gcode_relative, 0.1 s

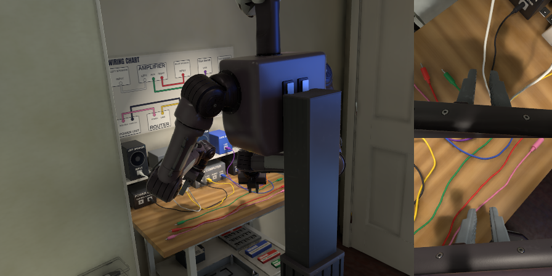R 326 -155 933, 38 -38 -84, -70 -71 0, 19. L 469 108 964, 37 37 -85, 70 -71 0, 19. Base. Camera -714 736 1565, 81 -52 -27, -56 -82 -7

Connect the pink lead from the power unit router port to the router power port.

T1 G91 G1 X3.9 Y1.0 Z-0.9 A1.0 B-0.5 C-0.5 S18.7
